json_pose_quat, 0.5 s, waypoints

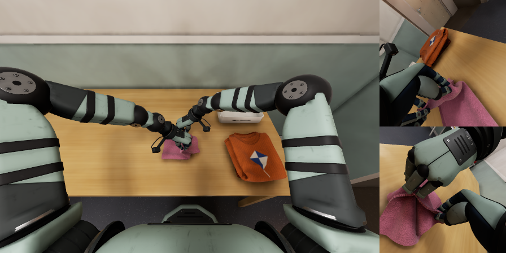R 495 30 91, 1 0 -100, -4 100 0, 0, tips 9 31 105, 14 44 106, 3 43 105, -10 38 102. L 410 26 93, 0 0 -100, -3 100 0, 0, tips 11 -30 104, 16 -42 105, 4 -43 106, -11 -39 103. Base. Head 0 52. Camera 130 0 617, 61 0 -79, 0 -100 0
{"right": {"position": [0.495, 0.030, 0.091], "rotation": [0.003, -0.021, 1.000, 0.000], "gripper": 0.000, "thumb": [0.009, 0.031, 0.105], "index": [0.014, 0.044, 0.106], "middle": [0.003, 0.043, 0.105], "ring": [-0.010, 0.038, 0.102]}, "left": {"position": [0.410, 0.026, 0.093], "rotation": [0.000, 0.015, -1.000, 0.001], "gripper": 0.000, "thumb": [0.011, -0.030, 0.104], "index": [0.016, -0.042, 0.105], "middle": [0.004, -0.043, 0.106], "ring": [-0.011, -0.039, 0.103]}, "base": [0.000, 0.000, 0.000], "head": [0.000, 0.908]}

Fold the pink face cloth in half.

{"right": {"position": [0.495, 0.066, 0.076], "rotation": [0.004, -0.021, 1.000, 0.001], "thumb": [0.015, 0.054, 0.094], "index": [0.016, 0.030, 0.100], "middle": [0.003, 0.038, 0.102], "ring": [-0.010, 0.039, 0.102]}, "left": {"position": [0.408, 0.057, 0.077], "rotation": [0.001, 0.015, -1.000, 0.000], "thumb": [0.015, -0.051, 0.096], "index": [0.017, -0.029, 0.099], "middle": [0.004, -0.035, 0.102], "ring": [-0.010, -0.039, 0.102]}}
